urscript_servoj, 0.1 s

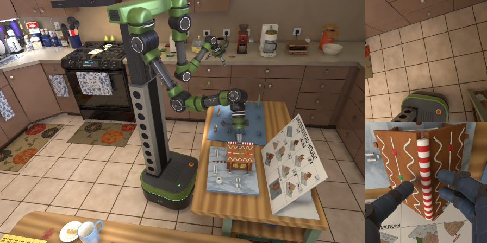R joints 9 29 87 -30 -93 -122, 651 -348 171, 7 9 -99, -29 95 6, 29, tips 0 -24 146, 12 22 147, -12 23 147. L joints 61 -6 137 11 -99 109, 229 574 206, -26 49 -83, 95 -2 -30, 126, tips 0 83 140, 12 -83 141, -12 -82 142. Torso joints 752. Base. Camera 809 -1265 942, -37 73 -57, 91 42 -6
servoj([0.1487, 0.5019, 1.5202, -0.5295, -1.6291, -2.1207]) # right
rq_move(196) # right
set_thumb([0.000, -0.024, 0.146]) # right
set_index([0.012, 0.022, 0.147]) # right
set_middle([-0.012, 0.023, 0.147]) # right
servoj([1.0637, -0.1058, 2.3976, 0.1934, -1.7305, 1.8939]) # left
rq_move(0) # left
set_thumb([0.000, 0.083, 0.140]) # left
set_index([0.012, -0.083, 0.141]) # left
set_middle([-0.012, -0.082, 0.142]) # left
set_torso([0.752])
set_base([0.000, 0.000, 0.0000])

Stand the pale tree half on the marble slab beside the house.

servoj([0.1631, 0.5054, 1.6004, -0.5326, -1.7041, -2.1106]) # right
rq_move(195) # right
set_base([0.000, 0.000, 0.0001])
